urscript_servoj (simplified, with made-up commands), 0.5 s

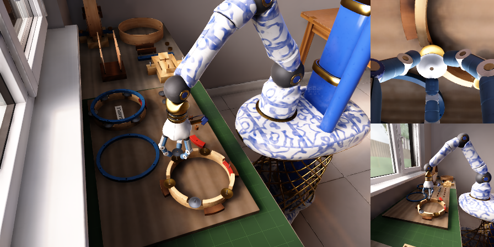R joints -4 29 12 106 -8 46 -42, 497 101 80, 0 0 -100, 48 88 0, 33, tips 0 -25 147, 20 12 147, -21 12 147. Torso joints 443. Base. Camera 667 697 758, -23 -71 -67, -95 30 1
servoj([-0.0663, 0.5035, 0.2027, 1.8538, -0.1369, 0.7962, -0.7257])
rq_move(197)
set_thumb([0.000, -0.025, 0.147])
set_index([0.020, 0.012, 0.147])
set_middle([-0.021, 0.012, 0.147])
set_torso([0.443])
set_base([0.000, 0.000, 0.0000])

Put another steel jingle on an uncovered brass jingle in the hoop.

servoj([-0.0691, 0.5185, 0.1997, 1.8592, -0.1424, 0.7739, -0.7218])
rq_move(223)
set_thumb([0.000, -0.022, 0.145])
set_index([0.015, 0.008, 0.145])
set_middle([-0.016, 0.009, 0.145])
set_base([0.000, 0.000, 0.0005])
